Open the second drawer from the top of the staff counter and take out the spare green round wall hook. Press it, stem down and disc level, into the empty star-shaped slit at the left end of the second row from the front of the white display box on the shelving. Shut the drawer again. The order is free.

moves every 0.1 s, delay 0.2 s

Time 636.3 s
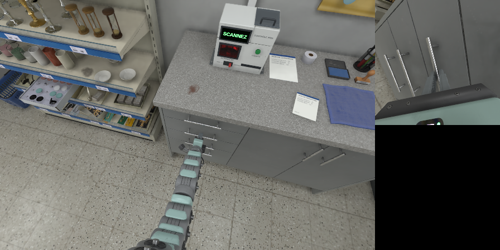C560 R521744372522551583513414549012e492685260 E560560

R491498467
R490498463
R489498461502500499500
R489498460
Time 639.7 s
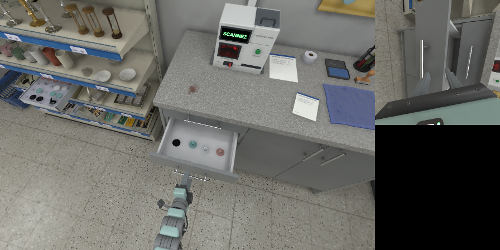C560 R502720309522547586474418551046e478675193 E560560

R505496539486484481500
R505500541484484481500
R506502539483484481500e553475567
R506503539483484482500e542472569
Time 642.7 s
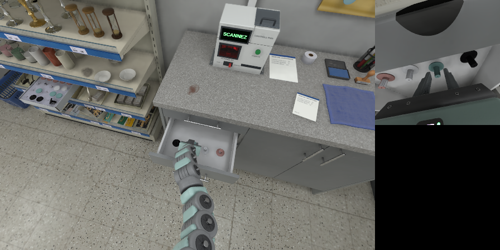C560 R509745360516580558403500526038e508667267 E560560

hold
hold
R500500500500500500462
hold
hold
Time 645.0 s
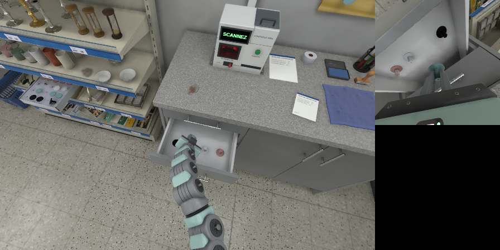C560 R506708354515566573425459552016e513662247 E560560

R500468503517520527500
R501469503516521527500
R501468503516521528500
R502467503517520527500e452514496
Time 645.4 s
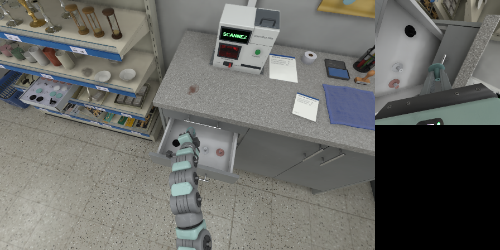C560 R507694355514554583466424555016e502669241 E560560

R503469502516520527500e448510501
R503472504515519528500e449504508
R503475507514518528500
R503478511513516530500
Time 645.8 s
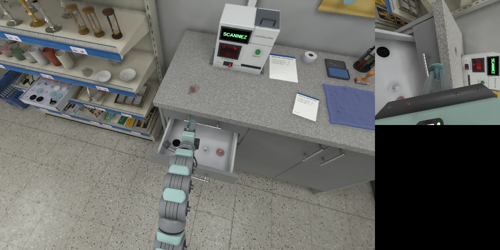C560 R508680356520541589517409538016e481673241 E560560

R504482514513514531500
R505484516513513532500
R504486516512513532500
R504487516511512532500
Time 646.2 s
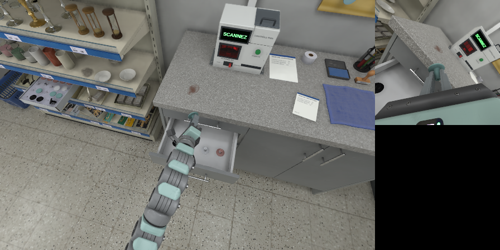C560 R510672362523533591563423512016e466669251 E560560

R504488518512511533500
R507491522512511532500e481473531
R508495527511511530500
R509500531510509526500
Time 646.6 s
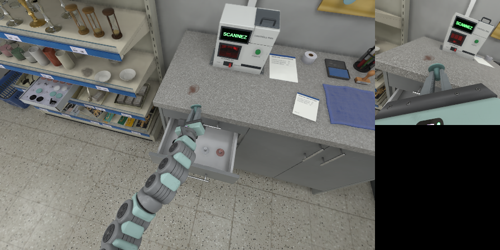C560 R512668370524529593592462488016e456659263 E560560

R508506531509507522500e509497524
R507508525506504515500e514506516
R505507517503502509500
R503504508502501505500
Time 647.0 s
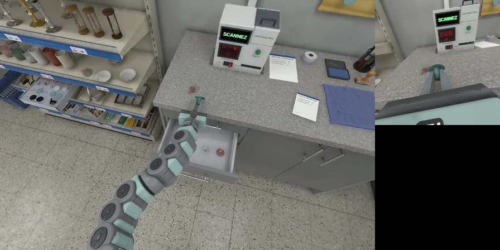C560 R515669383525525594597496475016e458655274 E560560

hold
hold
R500501500
hold
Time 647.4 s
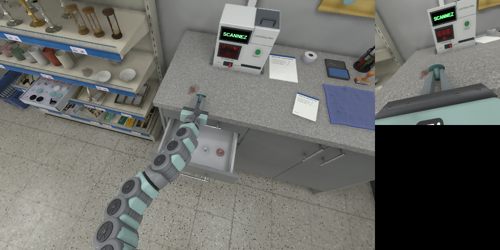C560 R516670385525524594597501474017e459656275 E560560

hold
R500505499
R500509499
R500510500
R500508500
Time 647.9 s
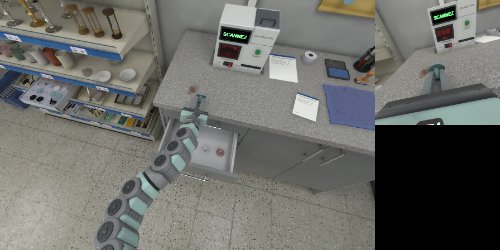C560 R516672385525524594597500474017e460657275 E560560

R500504500
R500502500499500500525
hold
hold
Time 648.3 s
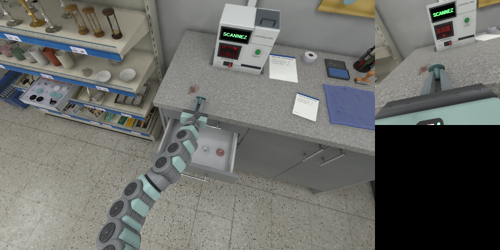C560 R516674385525524594597500474017e461659274 E560560

hold
hold
hold
hold
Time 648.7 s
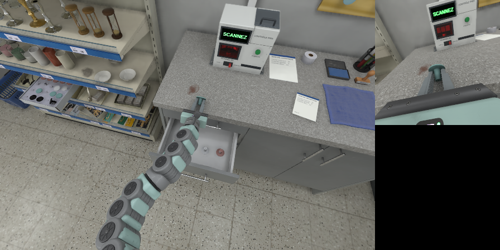C560 R516674385525525594597500474032e460659274 E560560

hold
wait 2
R497497491
R494495480
R491496469
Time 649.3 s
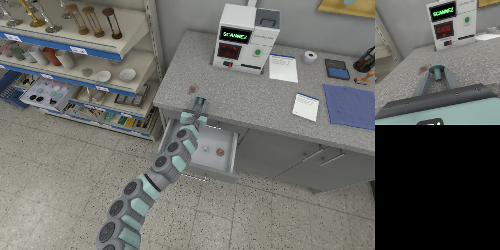C560 R516674385525525594597500474042e460658273 E560560

R492497462
R490508454499500500500
R490518448498500500500
R490527445498500500500
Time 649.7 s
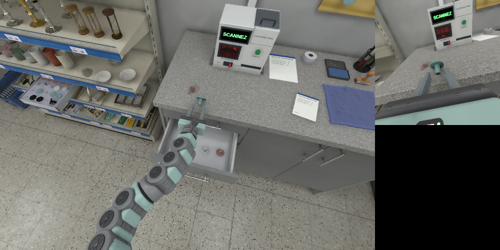C560 R512673370525525594597500474042e453659261 E560560

R490531444498501501500
R490536445497501501500e491515444
R489539447496500501500e495515444
R489541448496500501500e498516442
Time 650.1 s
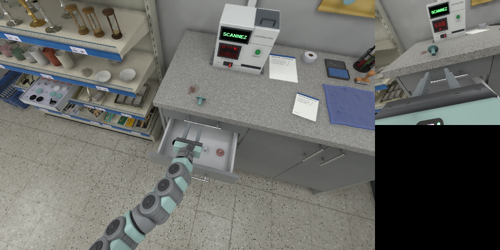C560 R508684347525528593597500474042e449666237 E560560

R488542448496500501500e501515440
R488543448496501501500e504512439
R489543452496501501500e508510443
R493550465493501501500
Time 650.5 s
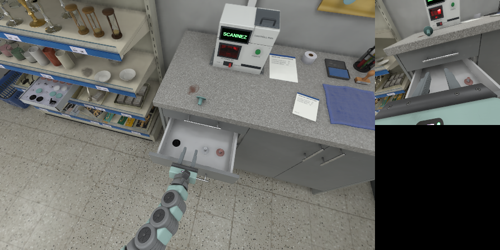C560 R503701325524534591597500475042e450672212 E560560

R497555481490500502500
R499550499490500503500
R502540508491501502500
R503524515494500502500
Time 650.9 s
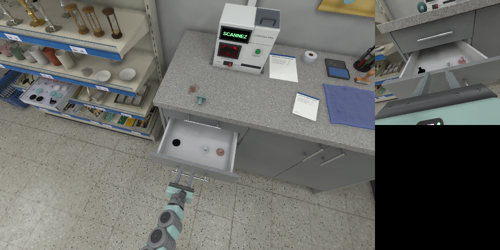C560 R501725312523545586597500474042e454677204 E560560

R504510515
R503504509
hold
hold
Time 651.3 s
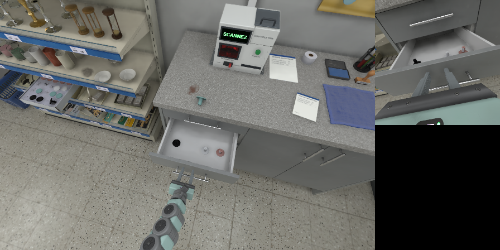C560 R502732318522550584597500474042e454680212 E560560

hold
R502499508
R505500517
R508499528
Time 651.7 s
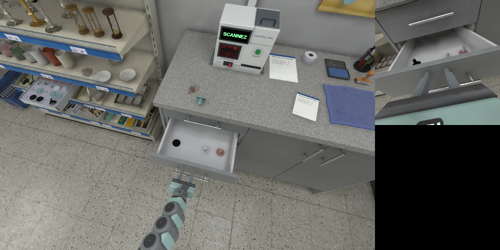C560 R502732318522550584597500474042e454680214 E560560

R510499536
R511499542
R513499546
R512499547
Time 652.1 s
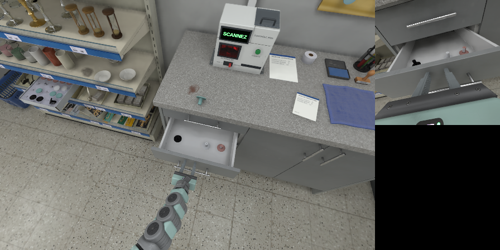C560 R505732331522550584597500474042e457681229 E560560

R513499546
R512500546
R513499545
R512499544
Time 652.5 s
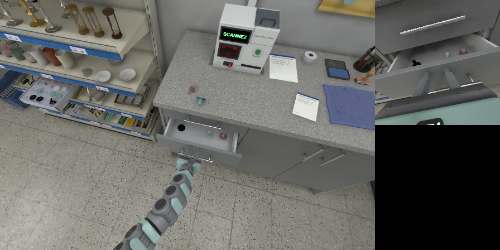C560 R511732351522550584597500474042e463681248 E560560

R511499540
R509499533
R507500525
R505500518
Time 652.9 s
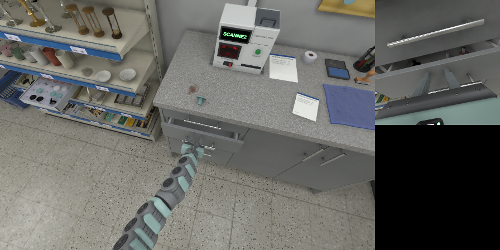C560 R516731369523550584597500474042e471679264 E560560

R504500514
R503500512
R503499510
R502499506
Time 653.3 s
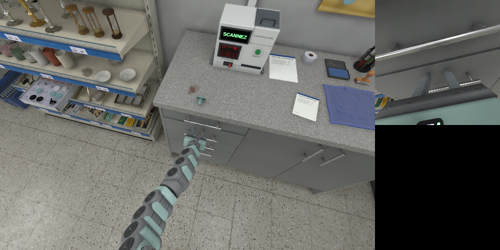C560 R518732377522550584597500474042e475677270 E560560

hold
hold
R498498494500500500533
R496493485501500500500e485499487
